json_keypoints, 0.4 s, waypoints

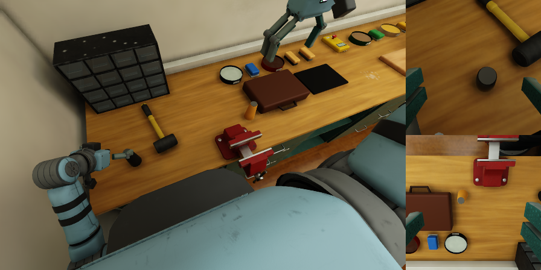R 378 -386 429, 0 0 -100, 0 100 0, 120. L 429 184 157, 56 -20 -80, -41 -91 -6, 120. Camera 82 -25 691, 47 -19 -87, -37 -93 0
{"right": {"points": [378.1, -386.2, 549.4, 377.8, -456.0, 429.3, 377.9, -316.0, 429.5]}, "left": {"points": [362.0, 208.4, 253.2, 400.3, 120.8, 152.4, 457.9, 248.1, 160.9]}}

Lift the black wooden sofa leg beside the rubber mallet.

{"right": {"points": [377.9, -385.9, 549.5, 377.9, -455.9, 429.5, 377.9, -315.9, 429.5]}, "left": {"points": [309.2, 217.0, 230.5, 352.2, 122.4, 138.3, 421.6, 243.1, 153.0]}}
